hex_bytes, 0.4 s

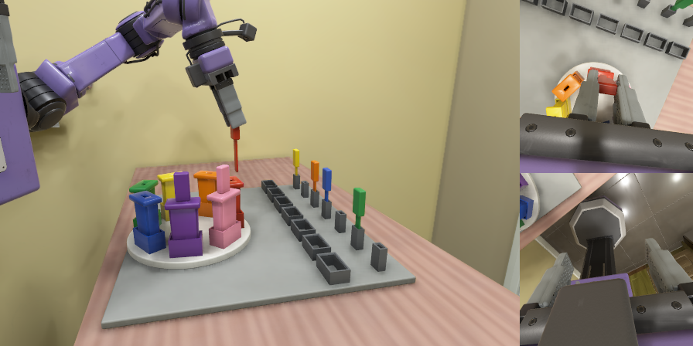R -273 -3 297, 0 100 0, -14 0 -99, 94. L -48 67 611, 33 94 12, 35 -1 -94, 23. Base. Camera 1174, 0 27 96, 100 1 0

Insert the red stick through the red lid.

8008008008008008000007DD7FD8207F37FE7FCE0A800800800
